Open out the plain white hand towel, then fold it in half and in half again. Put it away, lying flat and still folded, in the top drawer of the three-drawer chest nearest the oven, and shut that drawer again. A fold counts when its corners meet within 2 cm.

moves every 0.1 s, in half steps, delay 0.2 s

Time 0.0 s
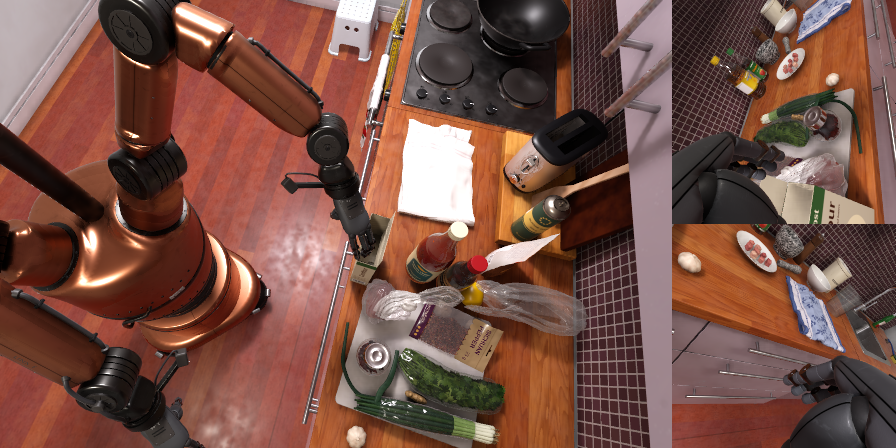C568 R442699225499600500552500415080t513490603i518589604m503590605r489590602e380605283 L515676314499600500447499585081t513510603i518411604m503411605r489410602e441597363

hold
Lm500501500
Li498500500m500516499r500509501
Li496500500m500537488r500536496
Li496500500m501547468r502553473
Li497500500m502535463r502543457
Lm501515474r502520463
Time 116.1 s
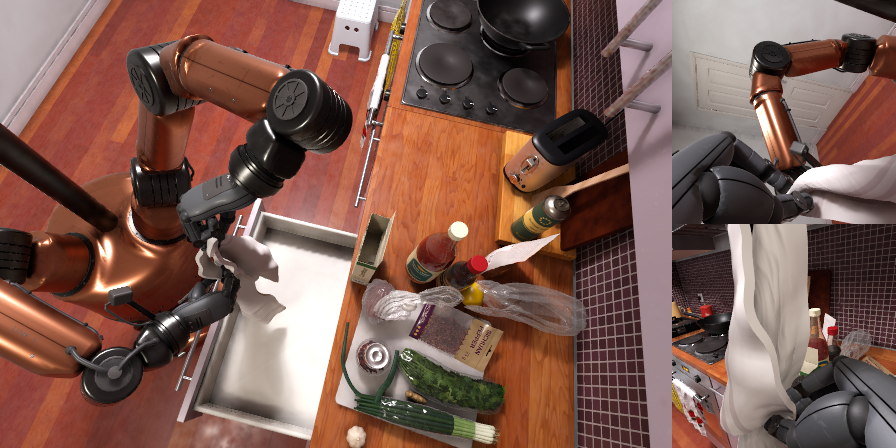C568 R459660289498557582600496505000t512540602i517546604m503544604r489542602e372616284 L466617288487588453596523517000t517467605i514454606m505462553r491464547e444613352

hold
hold
hold
hold
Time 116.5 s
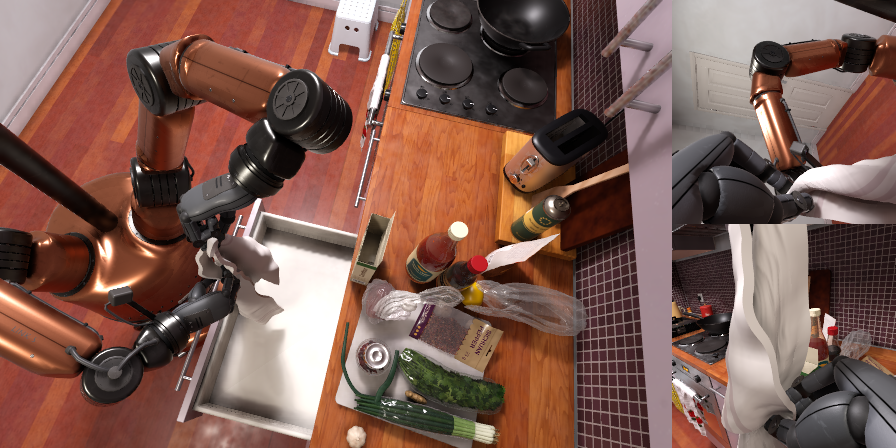C568 R459660289498557582600496505000t512540602i517546604m503544604r489542602e372616284 L466617288487588453596523517000t517467605i514454606m505462553r491464547e444613352

hold
hold
hold
hold
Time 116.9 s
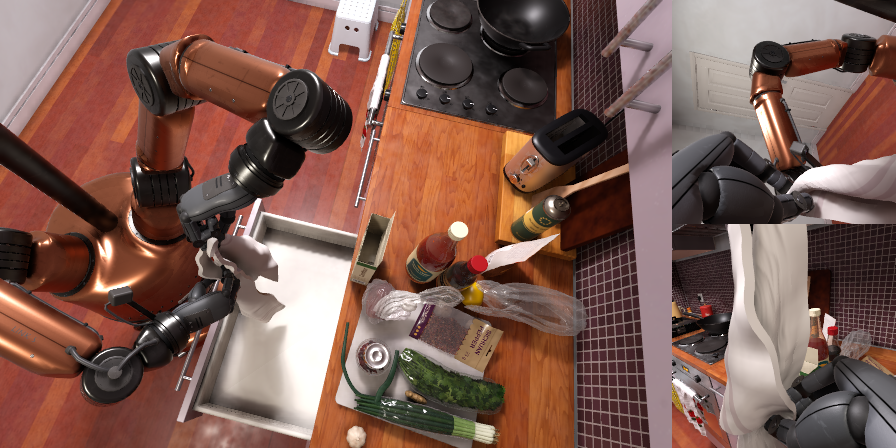C568 R459660289498557582600496505000t512540602i517546604m503544604r489542602e372616284 L466617288487588453596523517000t517467605i514454606m505462553r491464547e444613352

hold
hold
hold
hold
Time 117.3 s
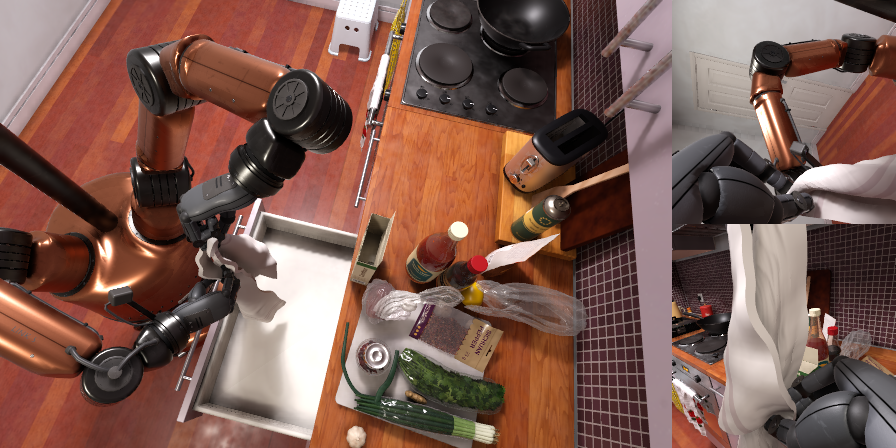C568 R459660289498557582600496505000t512540602i517546604m503544604r489542602e372616284 L466617288487588453596523517000t517467605i514454606m505462553r491464547e444613352

hold
hold
hold
hold
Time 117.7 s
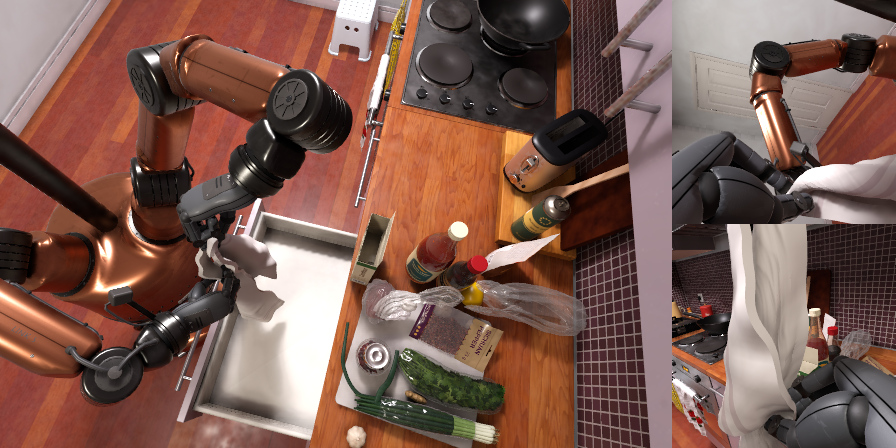C568 R459660289498557582600496505000t512540602i517546604m503544604r489542602e372616284 L466617288487588453596523517000t517467605i514454606m505462553r491464547e444613352

hold
hold
hold
hold
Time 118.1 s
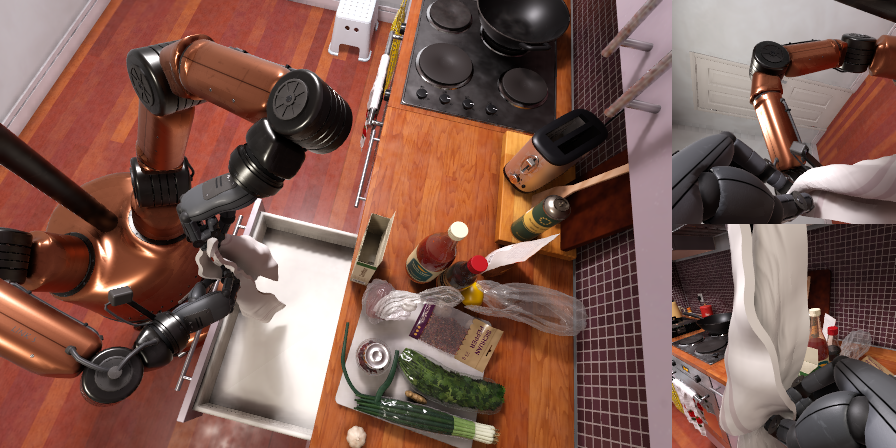C568 R459660289498557582600496505000t512540602i517546604m503544604r489542602e372616284 L466617288487588453596523517000t517467605i514454606m505462553r491464547e444613352

hold
hold
hold
hold
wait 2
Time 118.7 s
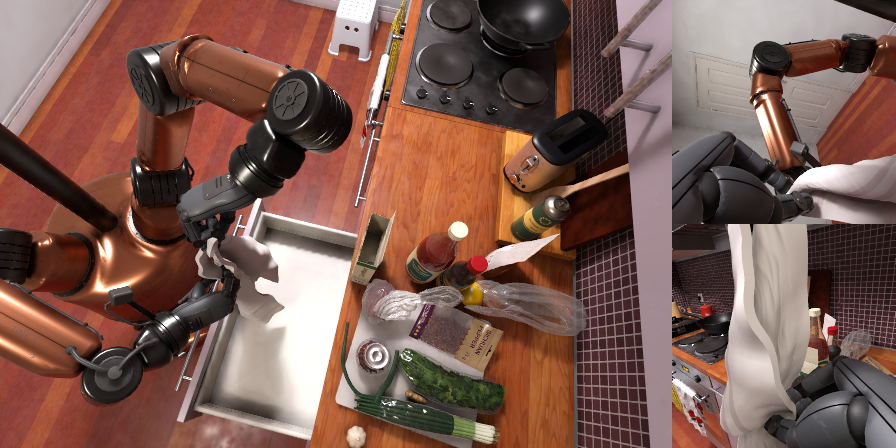C568 R459660289498557582600496505000t512540602i517546604m503544604r489542602e372616284 L466617288487588453596523517000t517467605i514454606m505462553r491464547e444613352

hold
hold
hold
hold
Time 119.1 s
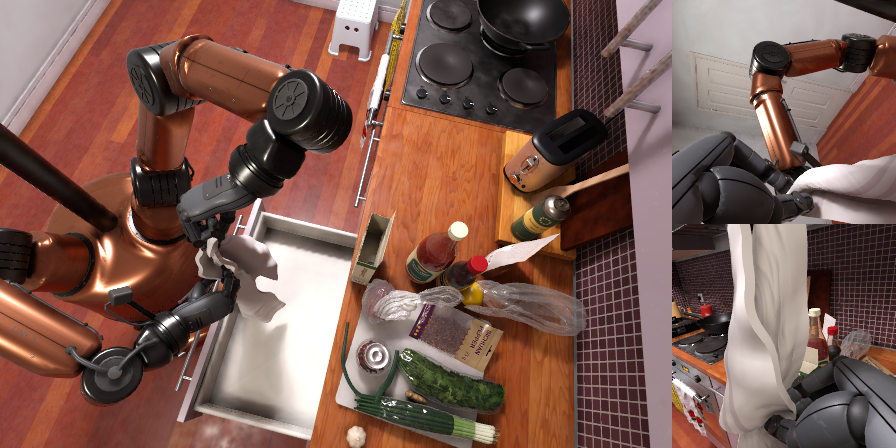C568 R459660289498557582600496505000t512540602i517546604m503544604r489542602e372616284 L466617288487588453596523517000t517467605i514454606m505462553r491464547e444613352

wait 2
R501494486498500500500
R500490471496500501500
R501488467496500501500
R501488467496500499500
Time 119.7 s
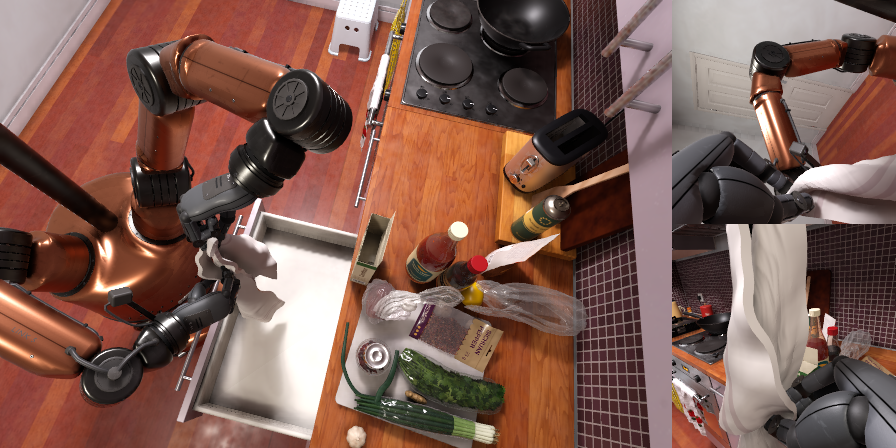C568 R459660288498558582600496505000t512540602i517546604m503544604r489542602e372616284 L466617288487588453596523517000t517467605i514454606m505462553r491464547e444613352

R501488467494500499500
R501488469
R500494482498500500500m500498499
Rt500497503i501498501m500498501r500496500
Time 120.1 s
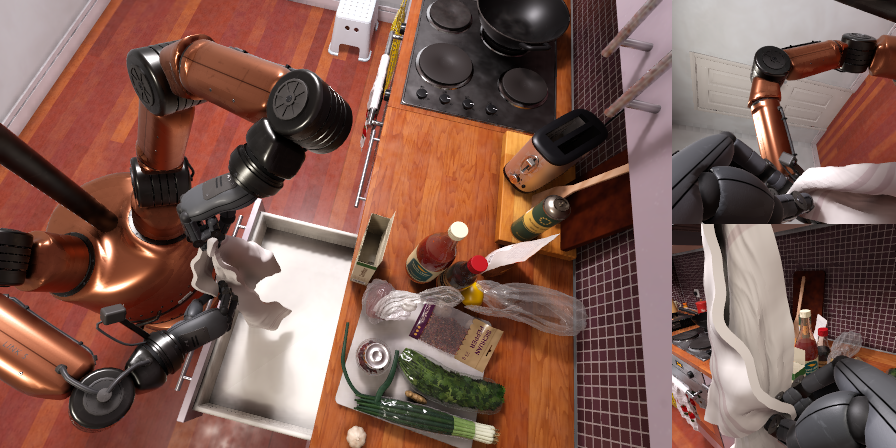C568 R459658281498560580600497505000t512540602i517546604m503544604r489542602e373618281 L466617288487588453596523517000t517467605i514454606m505462553r491464547e444613352

hold
Rt500500502i500496500m500497501
Rt500504500i500494499m500495500
R500498500i500494499m500495500
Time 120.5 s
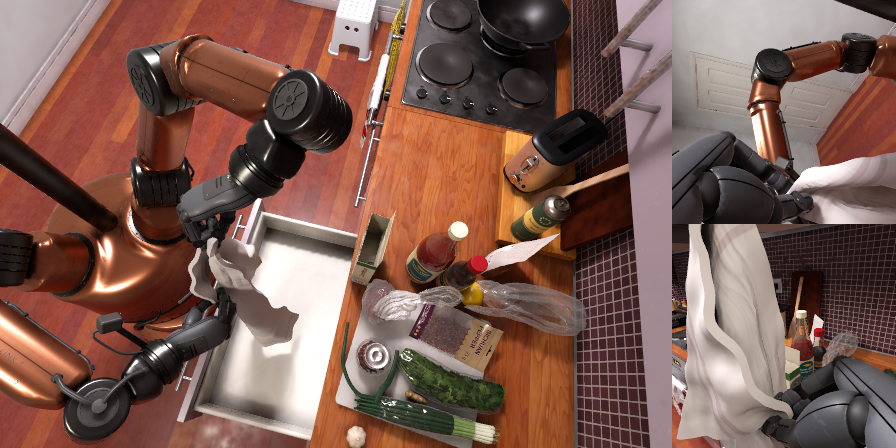C568 R459657278498561579600497505000t512537604i518546606m503543605r489539603e374618281 L466617288487588453596523517000t517467605i514454606m505462553r491464547e444613352

Ri500493498
Rt501509497i499494498m501497498
Rt502517494i498490496m501494497
Rt502522491i498488494m501493496
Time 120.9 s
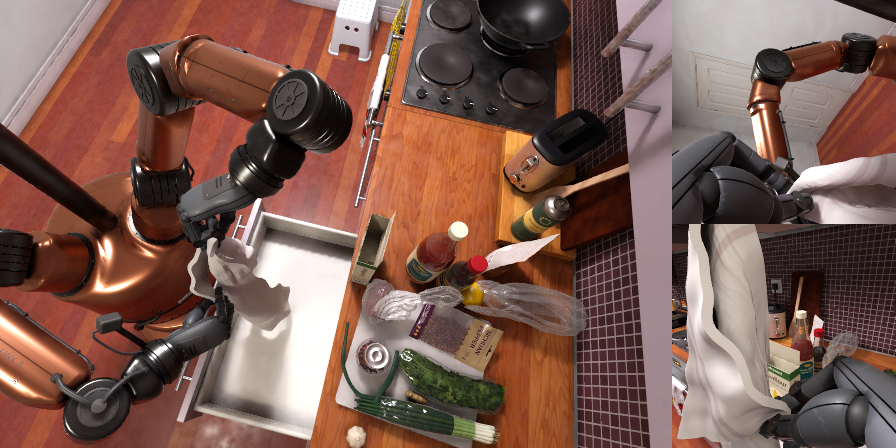C568 R459657278498561579600496505000t512536605i518543606m503540606r489538602e374618281 L466617288487588453596523517000t517467605i514454606m505462553r491464547e444613352

Ri499488495
hold
hold
hold
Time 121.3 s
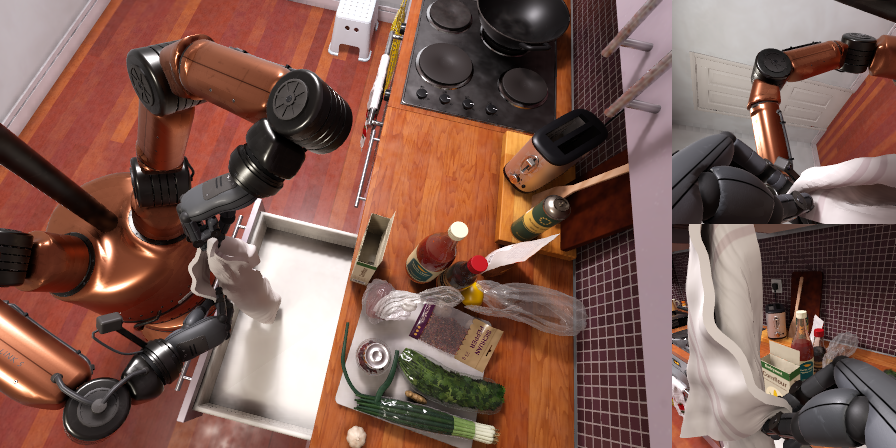C568 R459657278498561579600496505000t512539605i519542606m504539606r489538602e374618281 L466617288487588453596523517000t517467605i514454606m505462553r491464547e444613352

hold
hold
hold
hold
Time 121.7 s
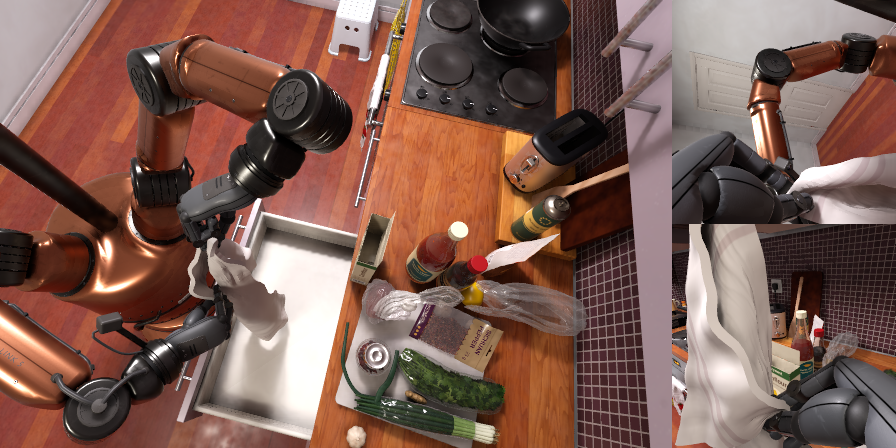C568 R459657278498561579600496505000t513540604i523541605m504539606r489538602e374618281 L466617288487588453596523517000t517467605i514454606m505462553r491464547e444613352

hold
hold
hold
hold
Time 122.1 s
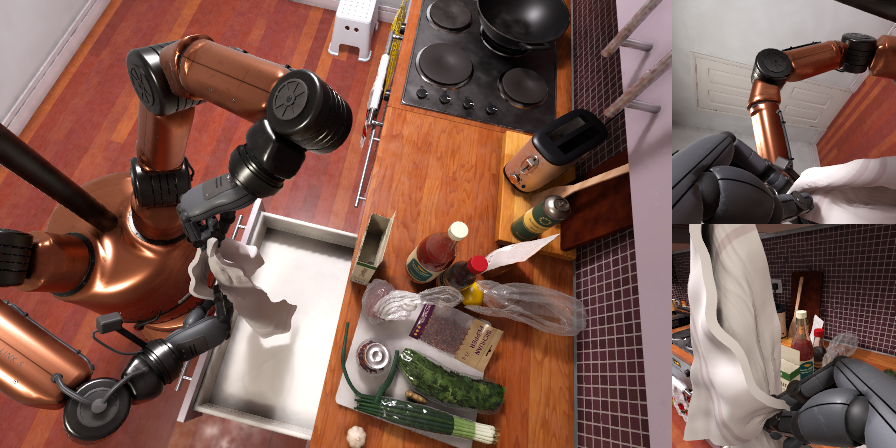C568 R459657278498561579600496505000t513540604i523541605m504539606r489538602e374618281 L466617288487588453596523517000t517467605i514454606m505462553r491464547e444613352

hold
hold
hold
hold
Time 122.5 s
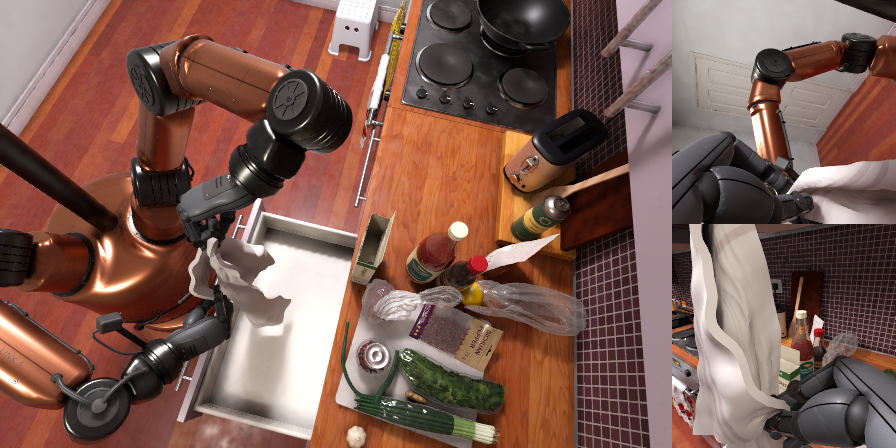C568 R459657278498561579600496505000t513540604i523541605m504539606r489538602e374618281 L466617288487588453596523517000t517467605i514454606m505462553r491464547e444613352

hold
hold
hold
hold
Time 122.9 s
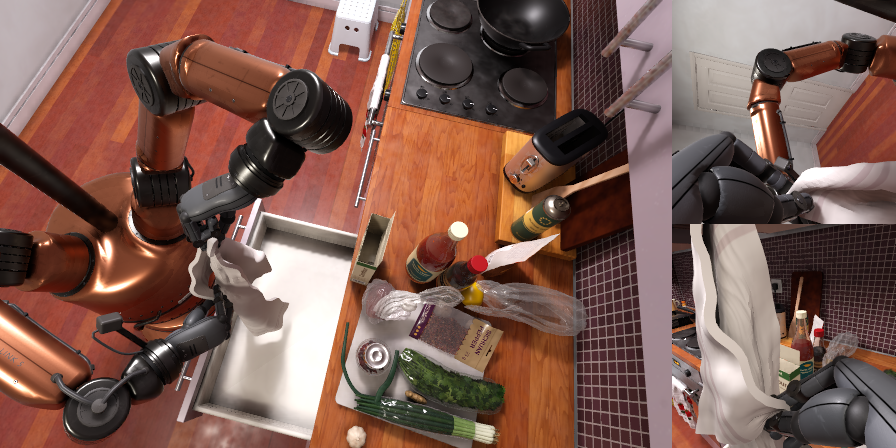C568 R459657278498561579600496505000t513540604i523541605m504539606r489538602e374618281 L466617288487588453596523517000t517467605i514454606m505462553r491464547e444613352

hold
hold
hold
hold
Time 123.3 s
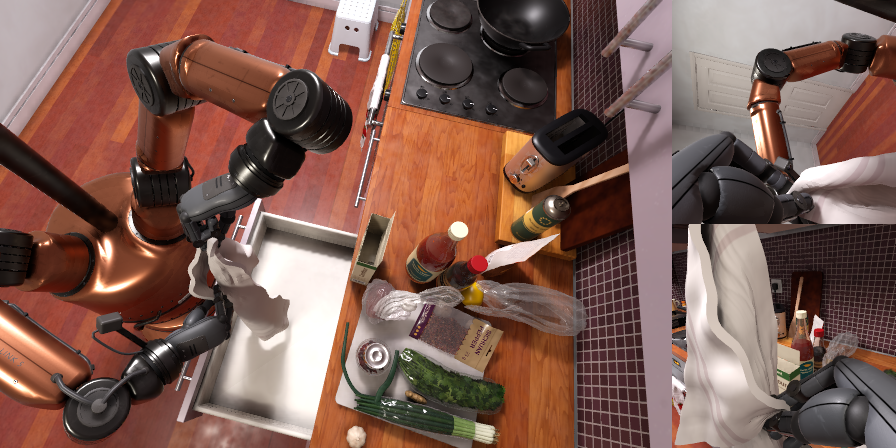C568 R459657278498561579600496505000t513540604i523541605m504539606r489538602e374618281 L466617288487588453596523517000t517467605i514454606m505462553r491464547e444613352

hold
hold
hold
hold
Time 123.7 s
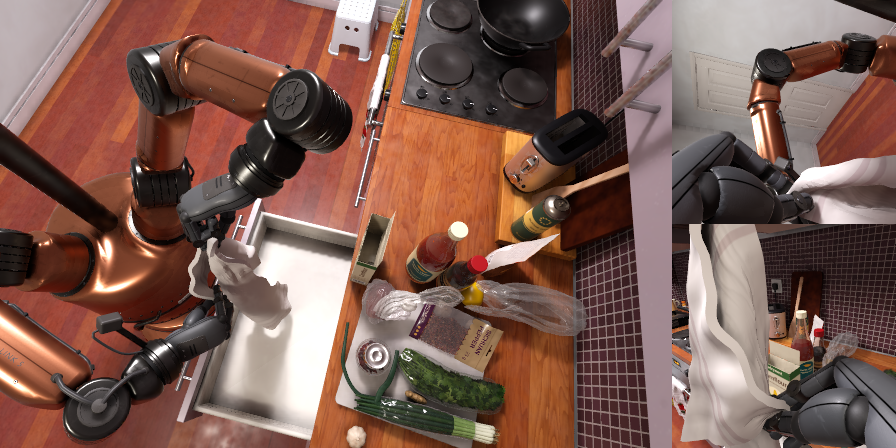C568 R459657278498561579600496505000t513540604i523541605m504539606r489538602e374618281 L466617288487588453596523517000t517467605i514454606m505462553r491464547e444613352

hold
hold
hold
hold
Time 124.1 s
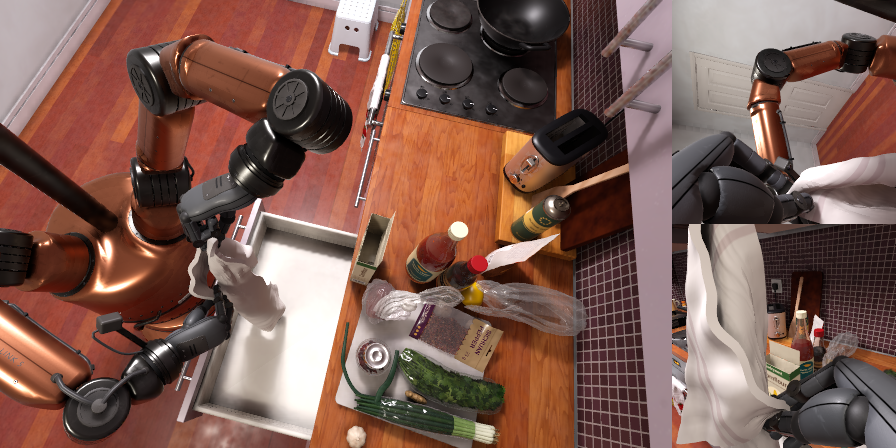C568 R459657278498561579600496505000t513540604i523541605m504539606r489538602e374618281 L466617288487588453596523517000t517467605i514454606m505462553r491464547e444613352

hold
hold
hold
hold
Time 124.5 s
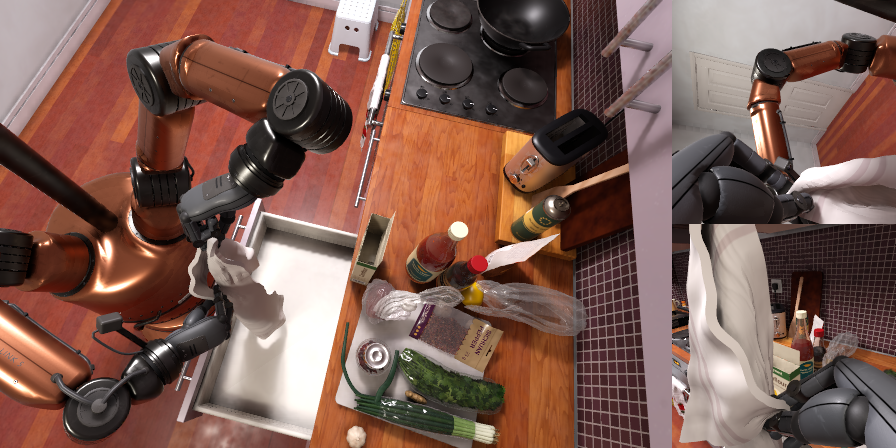C568 R459657278498561579600496505000t513540604i523541605m504539606r489538602e374618281 L466617288487588453596523517000t517467605i514454606m505462553r491464547e444613352

hold
hold
hold
hold
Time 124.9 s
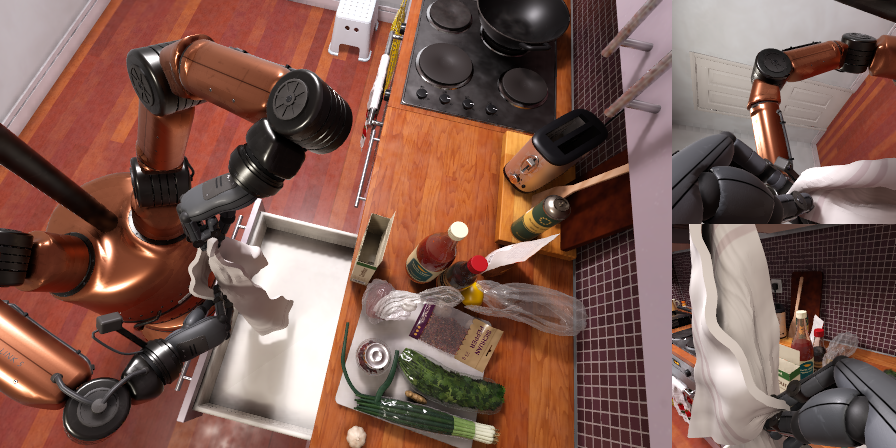C568 R459657278498561579600496505000t513540604i523541605m504539606r489538602e374618281 L466617288487588453596523517000t517467605i514454606m505462553r491464547e444613352

hold
hold
hold
hold
